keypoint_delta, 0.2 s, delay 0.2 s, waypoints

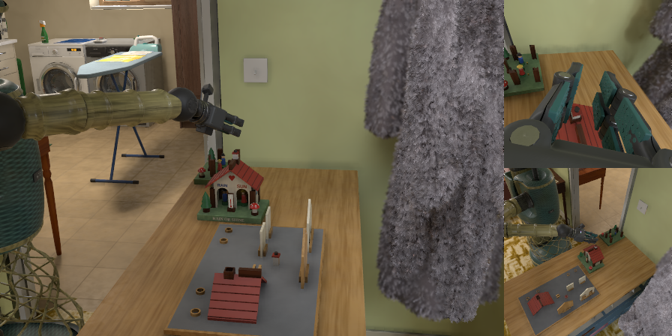R -65 407 1537, 53 44 73, 79 5 -61, 26. Camera 1469, -1 33 94, 100 2 0

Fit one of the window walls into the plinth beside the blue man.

R520499467488504503492502508
